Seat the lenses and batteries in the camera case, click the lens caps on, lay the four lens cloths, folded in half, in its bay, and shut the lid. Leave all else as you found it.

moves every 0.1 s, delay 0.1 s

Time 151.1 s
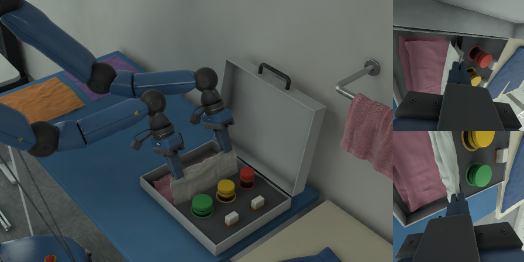C538 R487776549531588464555453431003e397731537 L524776578530588463554452431003e426730609

R491508511497500498500 L491508511497500498500
R491508510498500498500 L491509511498500498500
R491509510498500498500 L492509510498500498500
R492510510498500498500 L492510510498500498500
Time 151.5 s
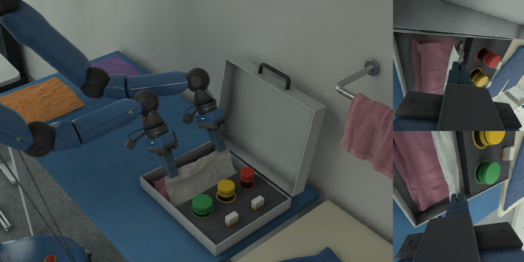C538 R483780554533586460554448433003e393732539 L520780583532586460553448433003e421735612

R492510509497500498500 L493510509497500497500
R492511508497500498500 L492511509497500498500
R492512509498500498500 L493511508497500498500
R494512507498500498500 L494512507498500497500
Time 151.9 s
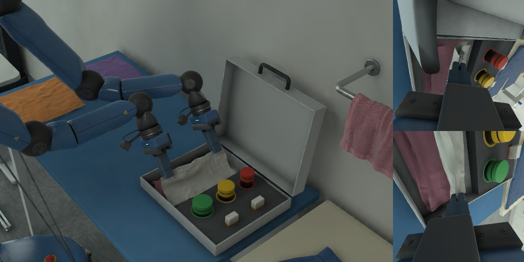C538 R480785558536583457552444436003e391733541 L517785587535583456552444435003e416739615

R494512507497500498500 L494512507498500498500
R495511506497500498500 L495511506498500498500
R496508505498500498500 L496509505498500498500
R496506504499500498500 L497507504
